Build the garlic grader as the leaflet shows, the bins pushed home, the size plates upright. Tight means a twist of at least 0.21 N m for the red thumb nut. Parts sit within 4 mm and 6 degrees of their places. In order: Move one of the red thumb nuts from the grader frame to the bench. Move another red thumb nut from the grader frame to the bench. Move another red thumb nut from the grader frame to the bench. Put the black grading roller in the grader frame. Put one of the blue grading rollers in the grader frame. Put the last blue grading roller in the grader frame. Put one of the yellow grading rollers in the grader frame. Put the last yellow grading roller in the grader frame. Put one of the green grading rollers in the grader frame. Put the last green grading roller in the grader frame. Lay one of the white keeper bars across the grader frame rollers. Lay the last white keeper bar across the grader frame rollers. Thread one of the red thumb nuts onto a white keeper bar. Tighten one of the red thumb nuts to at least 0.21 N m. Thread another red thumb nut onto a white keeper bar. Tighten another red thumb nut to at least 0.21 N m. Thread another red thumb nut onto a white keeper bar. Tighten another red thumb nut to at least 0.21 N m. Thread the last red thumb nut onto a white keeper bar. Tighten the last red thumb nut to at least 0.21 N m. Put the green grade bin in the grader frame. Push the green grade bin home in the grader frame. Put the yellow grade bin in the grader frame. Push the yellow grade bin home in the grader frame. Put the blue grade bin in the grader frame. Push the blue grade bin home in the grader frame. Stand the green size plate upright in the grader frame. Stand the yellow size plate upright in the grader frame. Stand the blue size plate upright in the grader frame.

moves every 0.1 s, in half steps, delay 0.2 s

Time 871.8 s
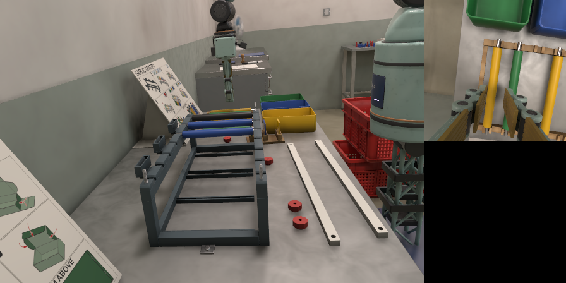C519 R514567606500600499489499401032e557373593

hold
hold
R499516498
R499532498
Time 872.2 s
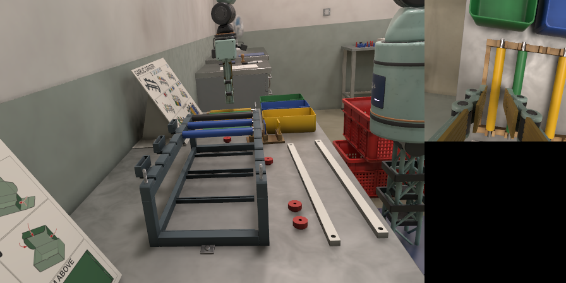C519 R514569607500600500489500401032e556375594

R497542499
R500540500
R500534500
R500528500
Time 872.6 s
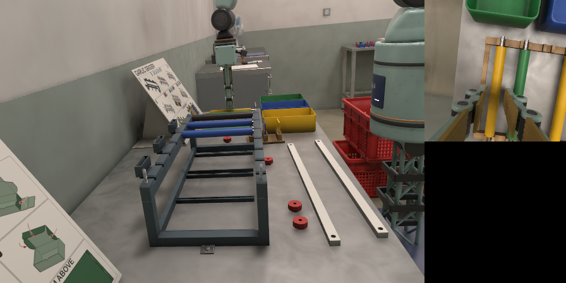C519 R514575606501600500489500401032e553379595

R500518500
R500508500
R500502500
hold
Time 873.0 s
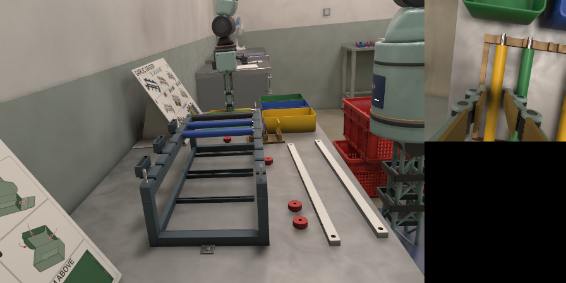C519 R513580606500600500489500401032e549384596

R500500500500500500479
hold
hold
hold
hold
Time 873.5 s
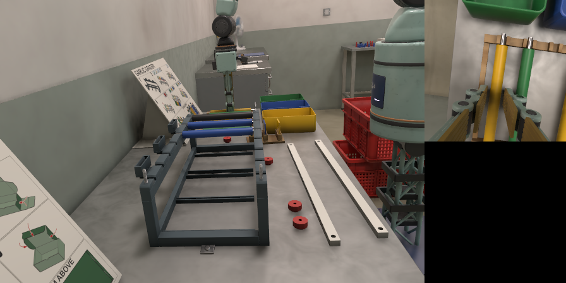C519 R514580606500600500489500401025e549384596

hold
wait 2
R500478500
R500450500
R500418500
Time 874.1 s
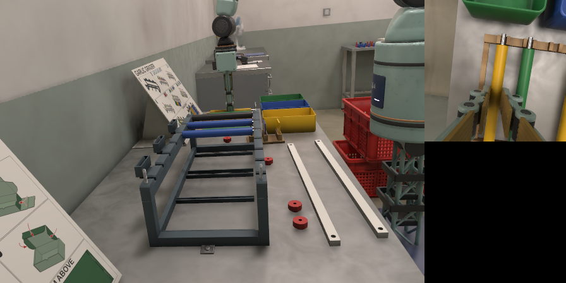C519 R514580606500600500489500401018e549384596

R500402500
R500390500499500498500
R500388500
R500388500
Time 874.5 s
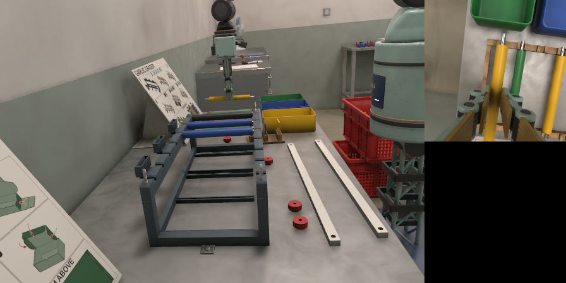C519 R513563606499600501489500401018e558372593

R500388500
R502388499
R499390496
R497392482
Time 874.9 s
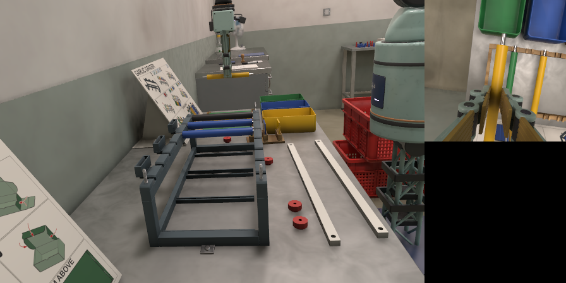C519 R514538606499600500489500401018e573356589

R496396466
R493412441
R492432418
R489464400
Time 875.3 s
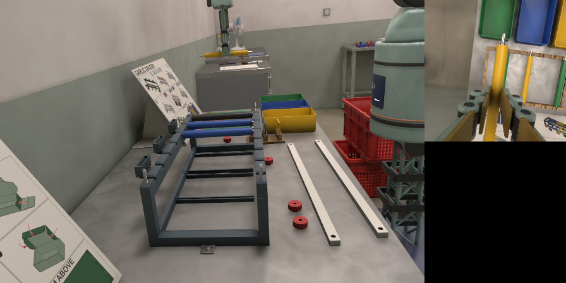C519 R513516601499600500489500401018e587344583

R488488391
R489510389
R490518388
R490524388
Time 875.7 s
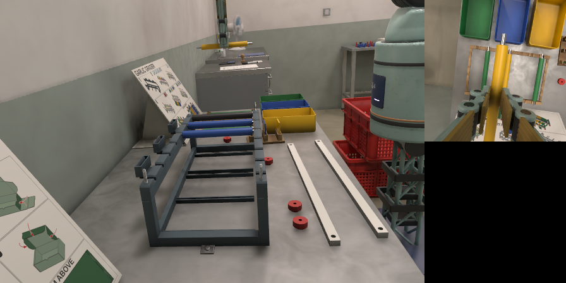C519 R511509581500600502489502401018e592339571

R490524388
R489524389
R489524389
R489524389
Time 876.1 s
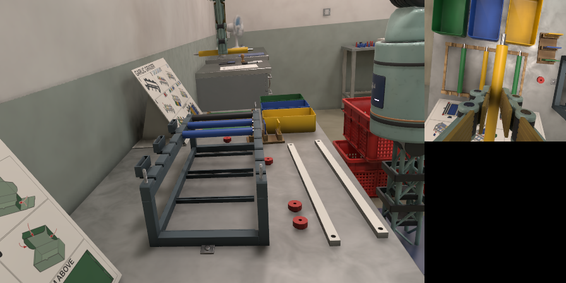C519 R509514557500600502489502401018e588341559

R489524389
R489524389
R489524389
R490524390
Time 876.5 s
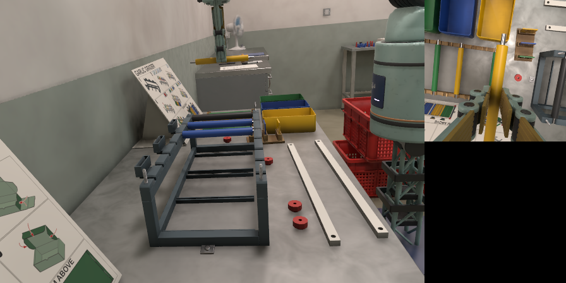C519 R506519534501600502489502401018e584345546

R490524388
R489526389
R489524389
R489522389
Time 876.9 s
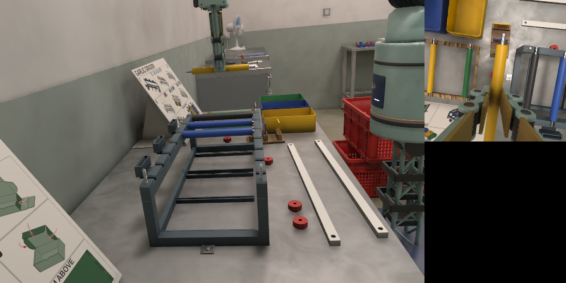C519 R504524511501600502489502401018e580350533

R489524389
R491526389
R489526389
R489524389
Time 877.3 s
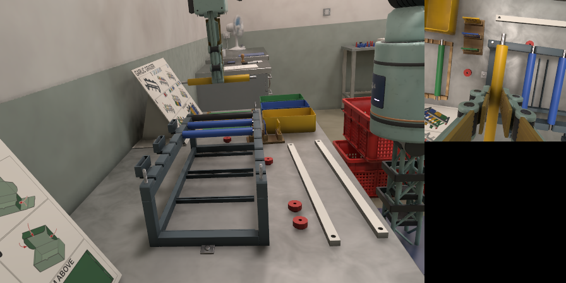C519 R502528488501600502489502401018e576356519

R489524389
R491526389
R489526389
R490530390
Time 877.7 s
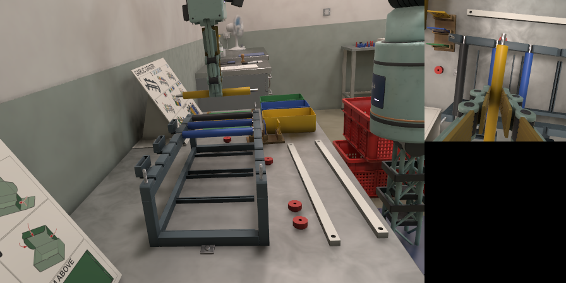C519 R500533465501600502489502401018e573365505

R490534395
R491540406
R491544424
R495540450
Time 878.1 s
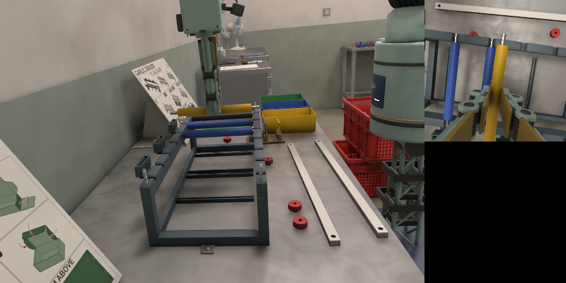C519 R498539442501600502489502401018e571375491

R496534473
R499520491
hold
hold
